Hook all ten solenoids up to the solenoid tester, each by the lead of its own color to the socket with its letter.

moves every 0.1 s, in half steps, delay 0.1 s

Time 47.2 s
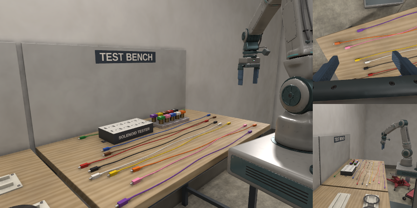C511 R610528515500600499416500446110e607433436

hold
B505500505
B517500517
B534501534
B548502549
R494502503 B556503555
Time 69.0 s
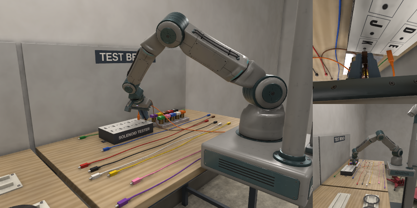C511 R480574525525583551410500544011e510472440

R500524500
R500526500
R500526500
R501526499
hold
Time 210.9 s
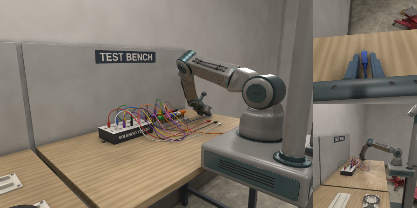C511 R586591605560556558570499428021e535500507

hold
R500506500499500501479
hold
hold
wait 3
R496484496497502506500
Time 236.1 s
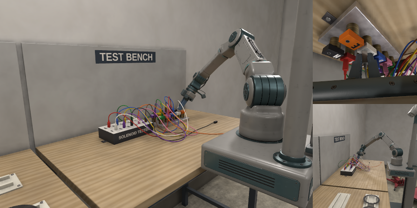C511 R529573572444582491516500401011e598475514

R500530500
R500528500
R501518499
R501508499
R501506499
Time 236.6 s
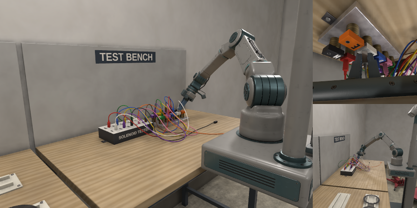C511 R529574572443582491516501401011e598476514

hold
hold
R500500500500500500500
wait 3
R500500500500500500510
R500500500500500500509
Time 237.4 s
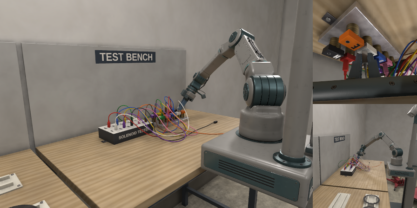C511 R529574572444582491516501401011e598475514

hold
hold
R506494500
R518478501500500497500
R530462504501498493500
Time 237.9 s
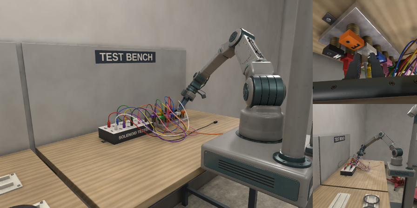C511 R530573572444582491516501401020e598475514

R534452506506496483500
R534448506513492473500
R535444504515488467500
R538444504517488466500
R540444506518488465500
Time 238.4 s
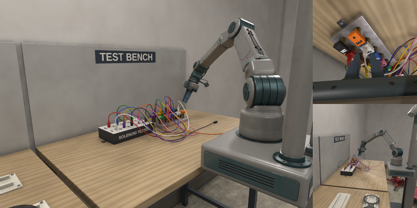C511 R539560574461592496523505403020e594465506

R542448503518488465514
R551458497518488465500
R559476491517490463500
R564494484517488463500
R562508480518488465500
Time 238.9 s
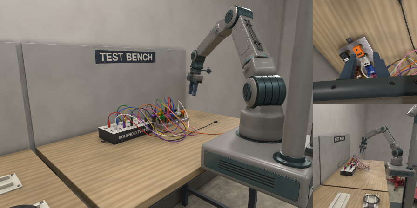C511 R551550573491599509535511407034e586453496

R562518477518488465500
R561522476517488466500
R558526476515488465500
R558528476517490463500
R555532476517490463500
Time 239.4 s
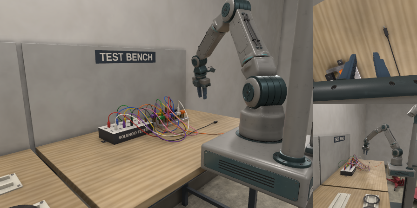C511 R567555567519595524549512414034e580447487

R552534476518488465500
R552538476518488465500
R549542479518488465500
R542548483517488463500
R534556486517488463500
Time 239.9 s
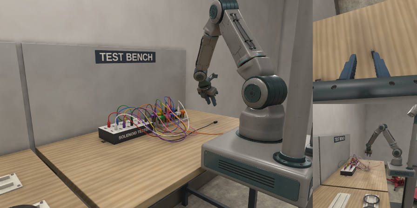C511 R580565562543580541561508421034e566448483

R521562490518488465500
R510562496518488467500
R501554501515490470500
R501540501511494477500
R499522501508496489500
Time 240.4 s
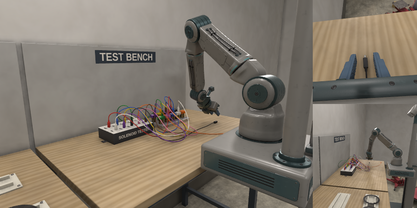C511 R584579560558559556569500428034e541464488

R500508500503498497500
hold
hold
R503514503500502500487
R507528507
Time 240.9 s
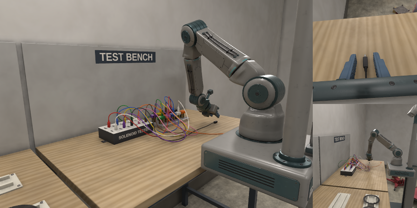C511 R584581560559556558570499429034e537468490

R509540508500502500500
R504542507
R503536503
R501526501
R500514500
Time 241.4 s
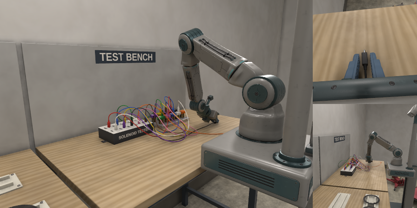C511 R586590561560556557569499428021e535476495

hold
hold
R500506500499500501479
hold
hold
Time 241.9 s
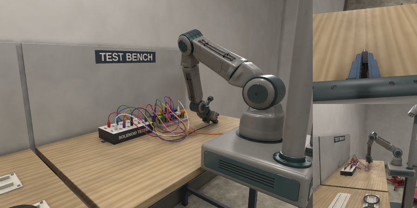C511 R586591561560555557569499428011e535478495

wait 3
R494486497496502507500
R487466493493504513500
R479442496490508521500
R469436500486510528500
R458438511483512534500
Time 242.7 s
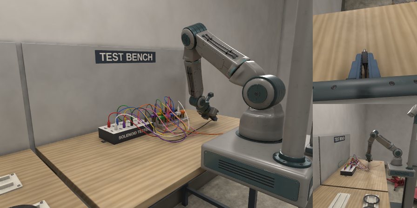C511 R583585560557562553567502426011e539469492

R449444520482512535500
R444448528482510535500
R441452531482510535500
R441456534482510535500
R441458534483512534500
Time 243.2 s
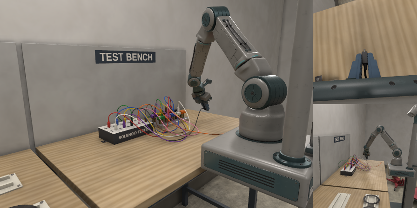C511 R569570566537586536556510418011e565453490

R441460534483512534500
R439460536482510535500
R438462537482510535500
R439464538482510535500
R438466537485512535500
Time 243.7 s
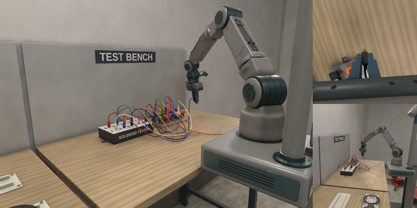C511 R555560575515597521546512412011e576454495

R438466537485512535500
R437468538485512535500
R437470538482510535500
R435476540482510535500
R438484540483512534500
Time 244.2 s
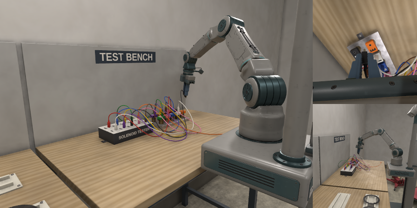C511 R539552584486599506533510406011e581463505

R445512533485512535500
R458540526485512535500
R477564514483512534500
R492572506485510533500
R500566500487508527500
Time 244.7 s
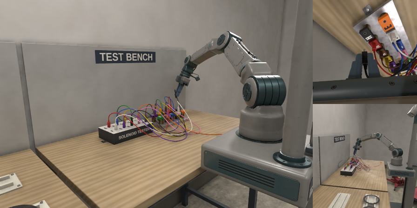C511 R527556592458590495521504402011e585479517

R501552499492506520500
R500530500496504510500
hold
hold
hold
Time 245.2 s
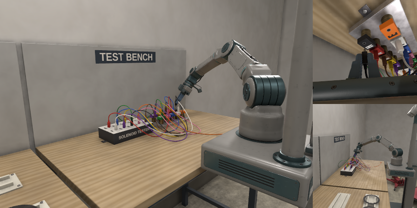C511 R527567592444583491516500401011e592488521

R499510499
R499518499
R499520499
R500516500
R500516500
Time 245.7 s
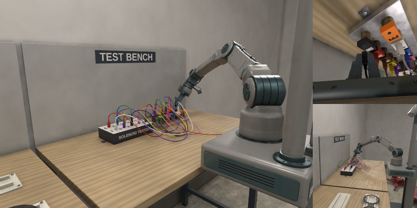C511 R527570592445583491516500401011e591489521

R500520500
R500520500
R500526500
R499530499
R499534499499500499500
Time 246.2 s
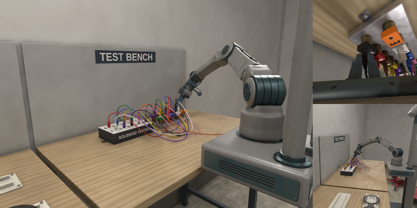C511 R527573592444582492516501401011e592491522

R499534499
R499524499
R499514499
R499504499
R499502499
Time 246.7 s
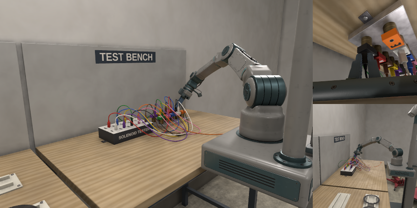C511 R527574592443582492516501401011e592492522

hold
hold
R499502499500500500510
R499502499500500500509
hold
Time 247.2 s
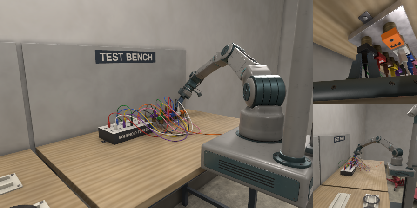C511 R527574592444583491516500401021e592491522

hold
R508488500
R521468501
R537442506503498492500
R551424508508494480500
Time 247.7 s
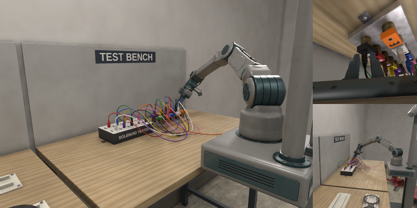C511 R528572592444583491516500401020e593489521

R559414505511492469514
R574412500513492465500
R585428486514492463500
R597458464515490462500
R604486446514490460500
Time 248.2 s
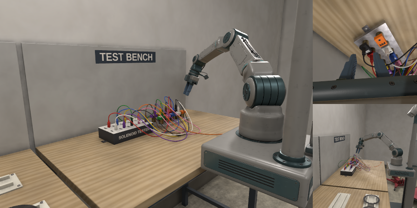C511 R545552592467594497522505403034e591473513

R606502436514492460500
R603510433515492462500
R602514432515490462500
R602516429514490460500
R600520430514492460500
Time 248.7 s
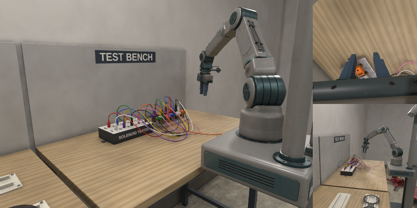C511 R571552577499600509533509406034e592453495

R597522430515492462500
R597522430515492462500
R599522429514492460500e477474455
R597524430514492460500
R595526433514492463500
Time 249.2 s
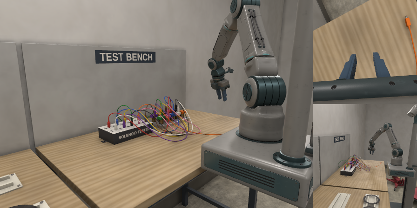C511 R596557559531592523543509410034e587443481

R586528439513492465500
R579528443511492466500
R573532449511492469500
R571534452513492470500
R562546457513494470500
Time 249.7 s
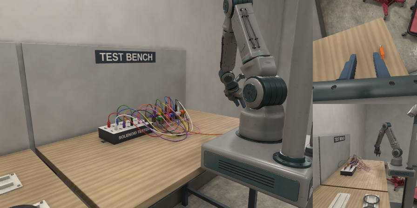C511 R618564543554577536551504414034e578443479

R549560470513494470500
R530568484511494475500
R511562494508494480500
R501542499506496486500
R497520500
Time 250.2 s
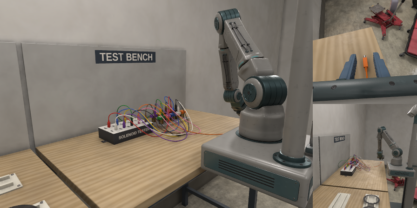C511 R629578536567559545556500417034e574457498

hold
hold
hold
R506514506500496500487
R513528510500494500500
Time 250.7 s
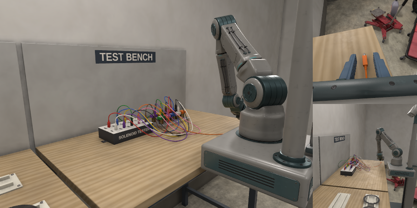C511 R628581536568556547557499418034e573461502

R514542511500492500500
R510544510500492500500
R504538507
R503528503
R500514500
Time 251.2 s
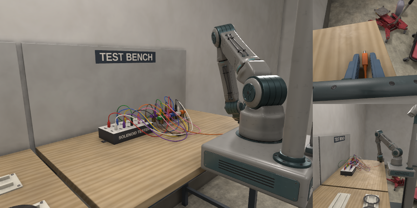C511 R631590538566556550561499421021e576470510

hold
R499508499499500501479
hold
hold
R500508500
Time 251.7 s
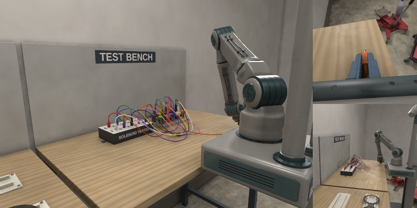C511 R631591538566555551561499421011e575472511

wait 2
R494486494496500507500
R484464493493502513500
R466438500490506521500
R445430510486510528500
R429436523485510533500
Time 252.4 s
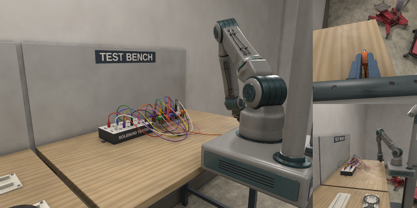C511 R628584537562562547560501420011e576461502

R424448529486508531500
R425460533487508530500
R429466534489508528500e510470459
R434470533490506527500e548474474
R434468533489508528500e568478483
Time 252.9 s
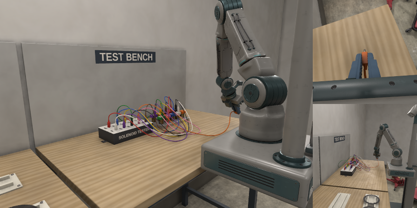C511 R609572545547581535553506415011e572446483

R421466537486508531500e565488491
R410464543483508534500
R405464544483508537500
R407464546483510540500
R405466544485510538500
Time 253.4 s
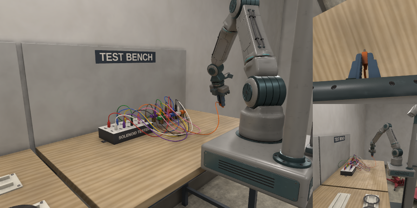C511 R587562556522595521543510410011e589444483

R405468547483510537500
R405470547483510537500
R404470548483510537500
R405470547485510538500
R404474548485510538500
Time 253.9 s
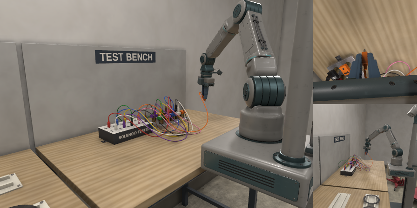C511 R565554567494600507533509406011e593450491

R404478548486510537500
R407496548485510535500
R412520543485510535500
R438550531485510535500
R470572516487508533500
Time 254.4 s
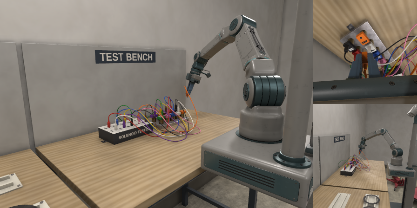C511 R541551579464593496522504403011e595464506

R496576504490508527500
R503566500494506520500
R501542499497502511500
R500520497499500504500
hold
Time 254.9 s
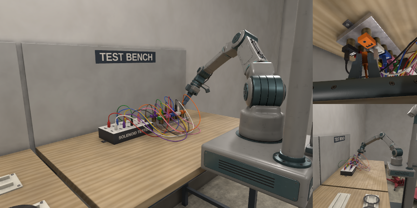C511 R537567581445583491516501401011e603477514

hold
hold
R500508500
R500516500
R500520500
